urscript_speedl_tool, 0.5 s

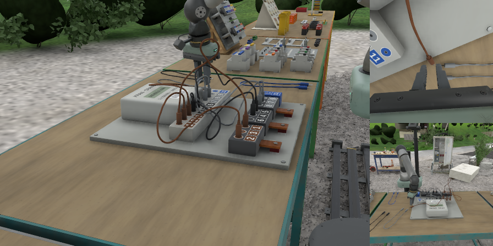R 57 310 1219, 10 98 14, -76 -2 65, 18. Base. Camera 1170, 0 35 94, 100 1 0

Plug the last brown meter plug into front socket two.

speedl(in_tool([0.018, -0.003, 0.047, -0.08, -0.25, -0.45]), a=5)
rq_move(212)
set_base([0.000, 0.000, 0.000])
